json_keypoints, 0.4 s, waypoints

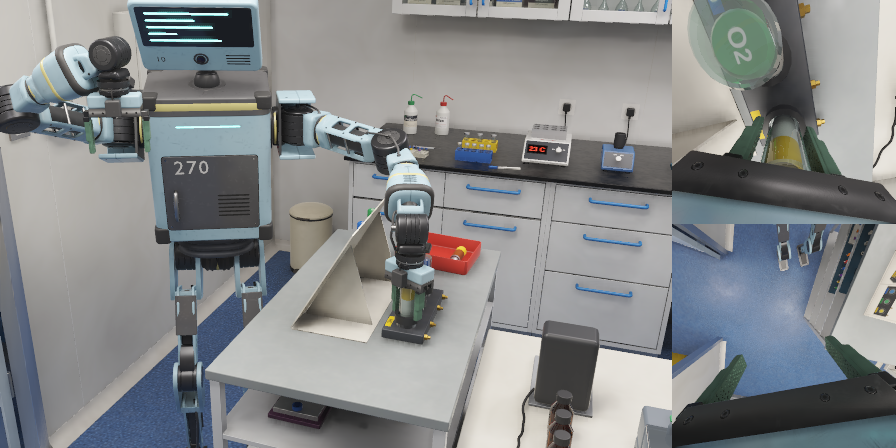R 389 -187 432, 0 0 -100, 0 100 0, 110. L 557 460 64, -1 0 -100, 81 59 0, 55. Base. Camera 1971 82 840, -92 13 -36, 14 99 1
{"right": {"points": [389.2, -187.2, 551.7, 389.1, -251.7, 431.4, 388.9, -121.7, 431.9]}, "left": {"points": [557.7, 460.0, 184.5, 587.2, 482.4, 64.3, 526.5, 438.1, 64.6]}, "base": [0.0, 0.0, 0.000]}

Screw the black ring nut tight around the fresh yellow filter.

{"right": {"points": [389.3, -187.3, 551.5, 389.1, -251.8, 431.2, 388.9, -121.8, 431.7]}, "left": {"points": [557.5, 459.7, 183.5, 589.7, 464.5, 63.3, 524.1, 456.0, 63.6]}, "base": [-0.2, 0.0, 0.000]}
